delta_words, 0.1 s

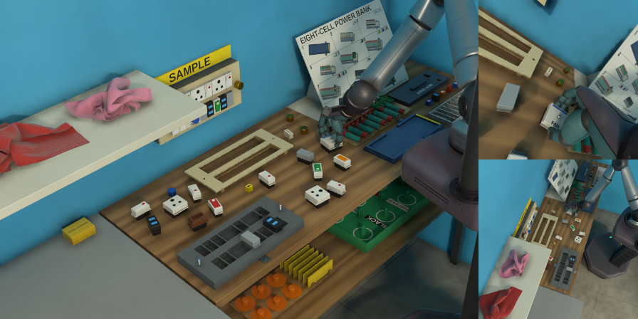R 218 1116 1676, 0 100 0, -50 0 87, 40, tips 15 20 124, 23 75 125, 7 75 125, -10 41 61, -21 40 55. Base. Camera 1148, -3 57 82, 100 5 0

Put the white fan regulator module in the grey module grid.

R left 1 up 26 near 1 close 15t501513497i499493499m500493498r500500498l500500499 B500500500
